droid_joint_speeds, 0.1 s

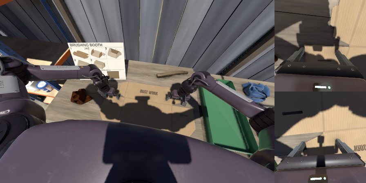R joints 55 46 -76 88 -75 -20 125, 466 -220 19, 0 6 -100, -1 100 6, 110. L joints 80 61 -115 103 -55 -9 130, 402 284 16, 0 -7 -100, 0 -100 7, 109. Torso joints 827. Base. Camera 121 13 680, 49 9 -87, 19 -98 0

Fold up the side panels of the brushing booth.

[-0.07, 0.43, 0.09, 0.34, -0.02, 0.09, -0.08, 0.00, 0.00, 0.00, 0.00, 0.00, 0.00, 0.00, 0.00, 0.00, 0.000, 0.000, 0.000, 0.00]
